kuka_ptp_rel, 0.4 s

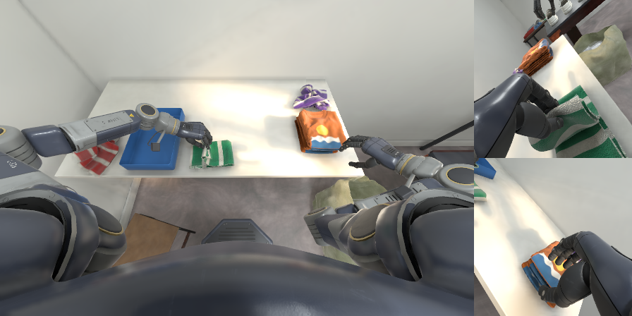R joints 47 19 22 105 60 -115 -67, 364 -392 178, 32 19 -93, 81 46 37, 44, tips 15 17 124, 21 76 126, 4 77 126, -13 77 122, -27 79 109. L joints 54 81 -116 82 -33 48 85, 452 130 104, 1 -29 -96, -3 96 -29, 5, tips 15 -34 125, 21 -54 127, 3 -53 127, -13 -48 122, -28 -49 110. Torso joints 623. Base. Head 0 62. Camera 98 0 665, 47 0 -88, 0 -100 0

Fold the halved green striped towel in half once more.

R: GRIP(44.5)
L: PTP_REL {A1 -6.86, A2 6.56, A3 0.20, A4 4.92, A5 -0.11, A6 -6.35, A7 9.43}
L: GRIP(0.0)
